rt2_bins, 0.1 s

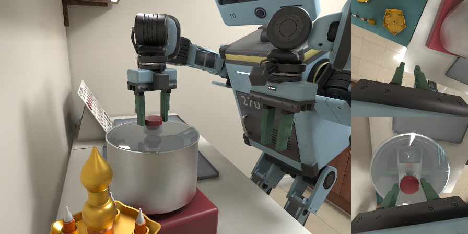R 554 83 1081, 1 2 -100, -98 -21 -1, 57. L 389 313 1080, 1 0 -100, 2 -100 0, 27. Base. Camera 770 635 1261, -43 -86 -28, -90 44 2

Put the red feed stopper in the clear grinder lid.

0 128 128 131 128 128 128 122 128 128 128 128 128 128 193 128 128 128
